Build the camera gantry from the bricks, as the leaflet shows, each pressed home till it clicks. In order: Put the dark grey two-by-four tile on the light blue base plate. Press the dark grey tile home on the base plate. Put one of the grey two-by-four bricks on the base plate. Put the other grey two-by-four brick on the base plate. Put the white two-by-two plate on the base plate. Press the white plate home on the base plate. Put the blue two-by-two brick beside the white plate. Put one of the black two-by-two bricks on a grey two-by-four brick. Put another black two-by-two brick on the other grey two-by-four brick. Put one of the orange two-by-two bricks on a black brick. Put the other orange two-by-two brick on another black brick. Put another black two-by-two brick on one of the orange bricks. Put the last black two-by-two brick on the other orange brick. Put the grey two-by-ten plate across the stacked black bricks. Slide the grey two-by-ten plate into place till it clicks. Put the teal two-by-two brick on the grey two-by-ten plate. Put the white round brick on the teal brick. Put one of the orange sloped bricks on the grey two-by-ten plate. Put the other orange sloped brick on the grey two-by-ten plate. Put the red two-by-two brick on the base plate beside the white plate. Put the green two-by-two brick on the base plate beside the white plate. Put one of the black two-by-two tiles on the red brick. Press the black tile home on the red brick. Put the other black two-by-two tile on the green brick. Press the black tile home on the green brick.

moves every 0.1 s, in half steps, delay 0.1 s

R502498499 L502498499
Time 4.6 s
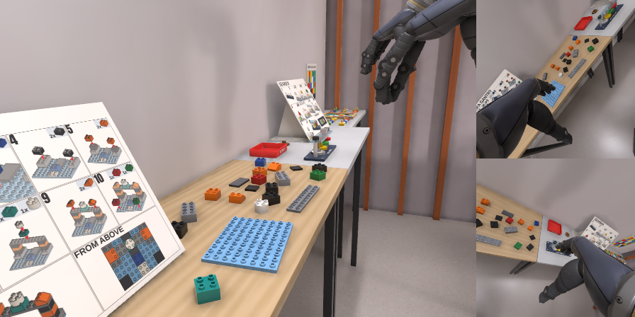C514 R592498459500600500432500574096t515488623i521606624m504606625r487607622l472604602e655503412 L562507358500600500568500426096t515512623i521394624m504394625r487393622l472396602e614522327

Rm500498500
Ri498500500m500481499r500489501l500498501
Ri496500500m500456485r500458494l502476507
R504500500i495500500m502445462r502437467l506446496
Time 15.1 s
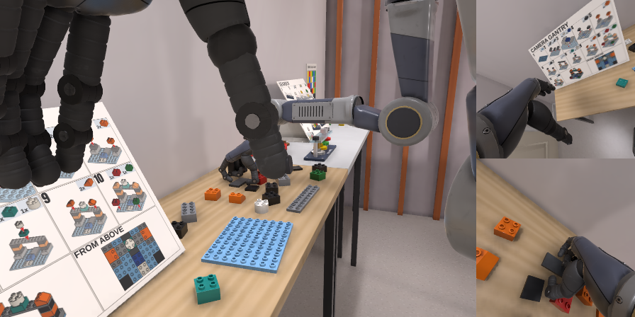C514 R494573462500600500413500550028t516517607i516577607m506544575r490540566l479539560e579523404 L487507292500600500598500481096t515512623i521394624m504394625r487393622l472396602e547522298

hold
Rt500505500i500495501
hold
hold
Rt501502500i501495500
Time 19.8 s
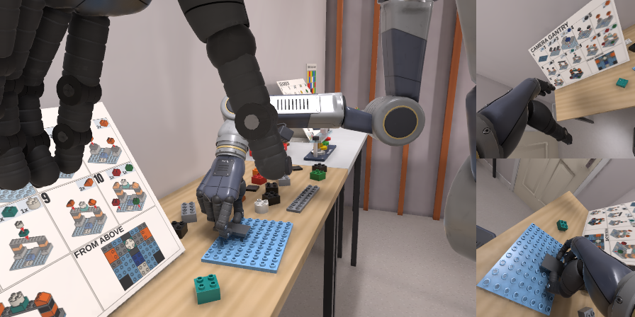C514 R491568384500600500468500405016t517525607i517567608m506545563r490542556l478542551e571523405 L487507292500600500598500481096t515512623i521394624m504394625r487393622l472396602e547522298

hold
R503500501
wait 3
R509498500500498500500
R513498499i502492496r500501500
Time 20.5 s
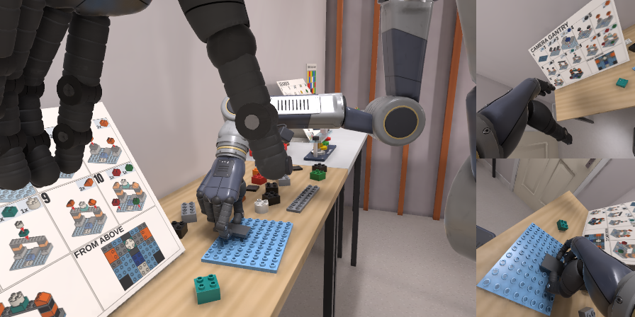C514 R491568384500600500468500405016t517525607i517567608m506545563r490542556l478542551e572523405 L487507292500600500598500481096t515512623i521394624m504394625r487393622l472396602e547522298

R510502498498498501500
R504504498
R502506499
R501508497
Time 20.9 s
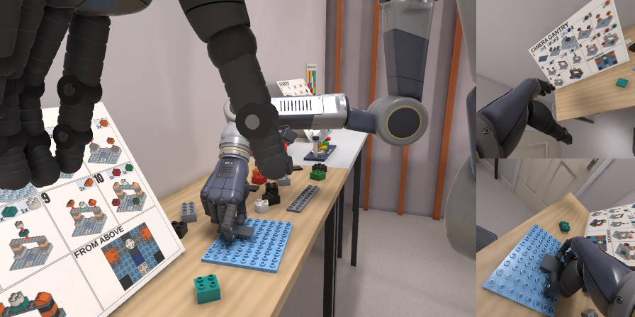C514 R492569384500600499469499405016t517525607i518567608m506545563r490543556l478542551e573523405 L487507292500600500598500481096t515512623i521394624m504394625r487393622l472396602e547522298

R505506498
R508502503
R505500506
R500500509
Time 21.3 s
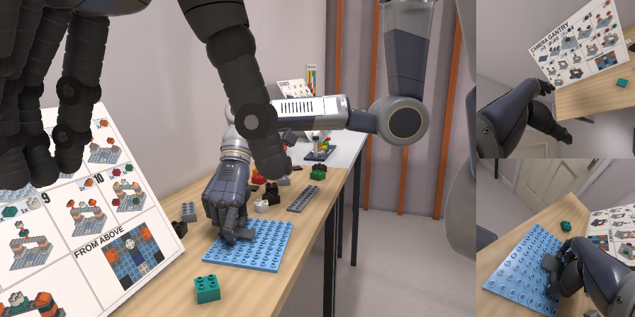C514 R493570384500600499469499405016t517525607i518567608m506545563r490543556l478542551e573523405 L487507292500600500598500481096t515512623i521394624m504394625r487393622l472396602e547522298

R495500504
R495500498
R498498495
R503498492
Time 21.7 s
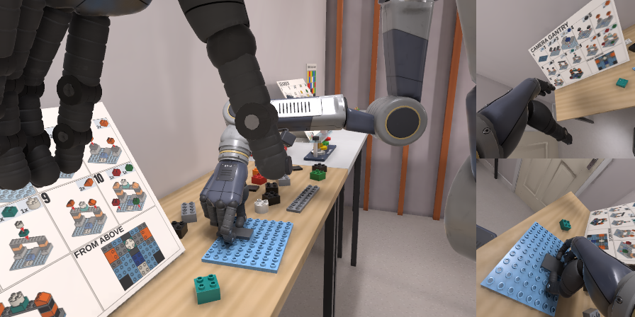C514 R492570384500600499469499405016t517525607i518567608m506545563r490543556l478542551e572523405 L487507292500600500598500481096t515512623i521394624m504394625r487393622l472396602e547522298

R505500498
R506502504
hold
hold
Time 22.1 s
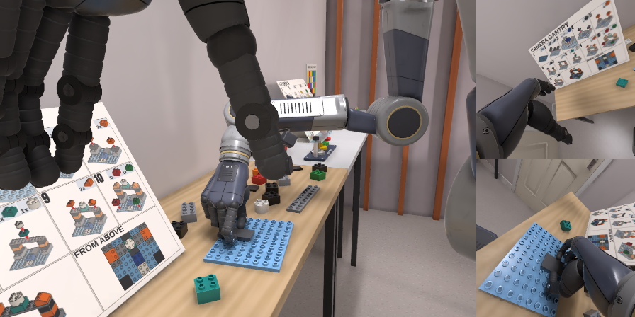C514 R493570384500600499469499405016t517525607i518567608m506545563r490543556l478542551e573523405 L487507292500600500598500481096t515512623i521394624m504394625r487393622l472396602e547522298

R501500502
hold
hold
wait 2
R502496499t500503499i500496498
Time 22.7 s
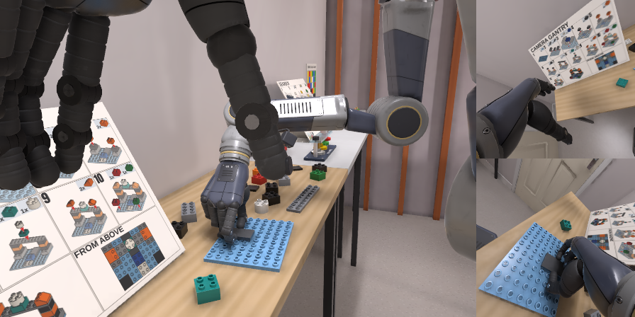C514 R492570384500600499469500405016t517525607i518567608m506545563r490543556l478542551e573523405 L487507292500600500598500481096t515512623i521394624m504394625r487393622l472396602e547522298

R502494499t499500500i500499500
R503494501t500498500i500502500
R503494501t500497500i500503500
R503490501t500495501i500504500
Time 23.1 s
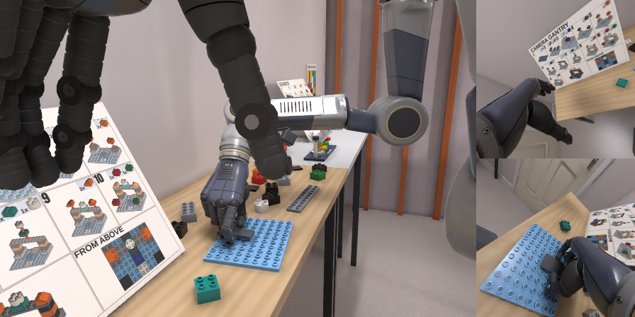C514 R492569384500600499469499405018t517524607i518568608m506545563r490543556l478542551e573523405 L487507292500600500598500481096t515512623i521394624m504394625r487393622l472396602e547522298

R502484499t499496500i499506500m500499504r500499502l500499501
R500484500t500498499i499504500m500499506r500499504l501498505
R500488500m500500506l500498504
Rm500500506r500498506l501498504
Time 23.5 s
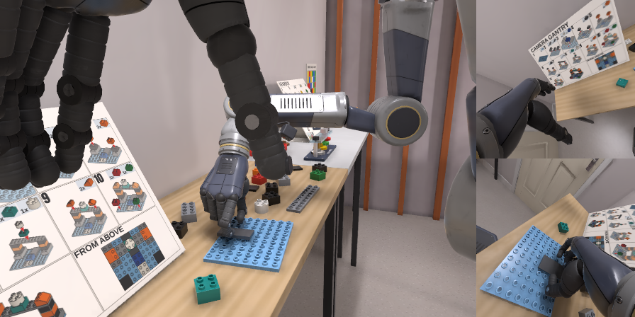C514 R492567384500600499469499405024t516520607i517574608m506544567r490542559l478540554e573523405 L487507292500600500598500481096t515512623i521394624m504394625r487393622l472396602e547522298

R503498501m500499505l501498503
Rm500499504r500499505l501499503
Rr500500502
Rm500500501r500500502l500500501
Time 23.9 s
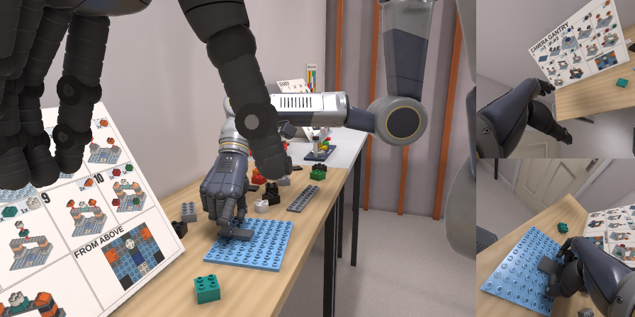C514 R492566384500600499469499405024t517520606i517574608m506544573r490540565l479538558e573523405 L487507292500600500598500481096t515512623i521394624m504394625r487393622l472396602e547522298

Rl500500501
R501502502t501508500i501491500l500501501
R499506503503502501500t501511500i501488500l500501501
R497506503t500511500i501489500
R500504500500500500500t500507500
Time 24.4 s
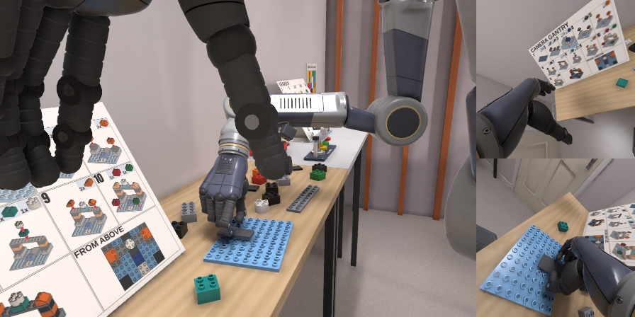C514 R492567384500600501468501405011t518528607i518565608m506544574r490540566l479539559e573523405 L487507292500600500598500481096t515512623i521394624m504394625r487393622l472396602e547522298

Rt500504500
R500502500t500494499i501497498
R501504502t500496500i500499500
R503508501t500499500i500499500
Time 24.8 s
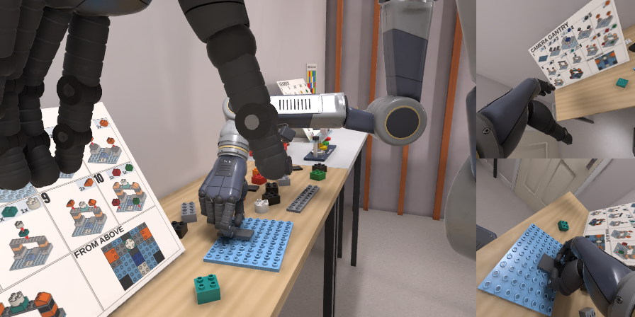C514 R492568384500600500468500405008t517529606i519560607m506544574r490540566l479539559e572523405 L487507292500600500598500481096t515512623i521394624m504394625r487393622l472396602e547522298

R503512501t500503499i500498499m500500499r500500499l500500499
R503518501t500502500i499500500m500500501r499500500l501500500
R503524501t500501500i500499500
R505530502t500503500i500498500m500500499r500500499l500500499
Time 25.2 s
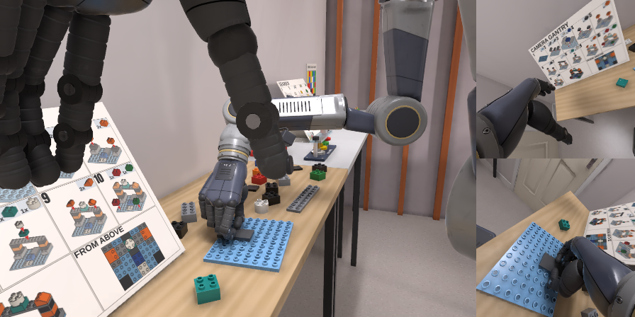C514 R491570384499600500468500405004t517532605i519559606m506543574r490540566l479539559e572523405 L488507292500600500598500481096t515512623i521394624m504394625r487393622l472396602e547522298

R505538502t501505499i501495499m500500497r500500497l500500497
R506542504
R507544506i500497502m500500497r500500497l501501497
Rm500500497r500500497
